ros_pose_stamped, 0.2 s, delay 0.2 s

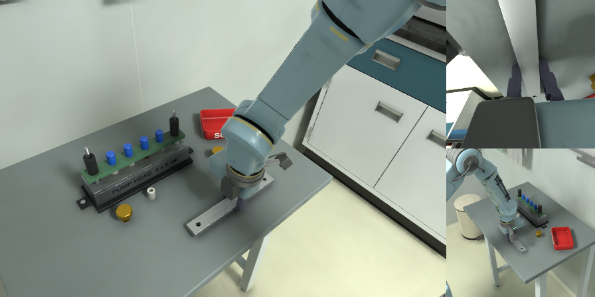R 529 34 18, 0 0 -100, 100 0 0, 27. Camera 297 335 527, 50 -52 -69, -65 -75 8
pose: {position: {x: 0.5289, y: 0.0341, z: 0.0179}, orientation: {x: 0.706, y: 0.709, z: -0.002, w: 0.001}}
gripper: {position: 0.0270}

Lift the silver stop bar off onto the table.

pose: {position: {x: 0.5291, y: 0.0344, z: 0.0132}, orientation: {x: 0.706, y: 0.709, z: -0.002, w: 0.001}}
gripper: {position: 0.0372}
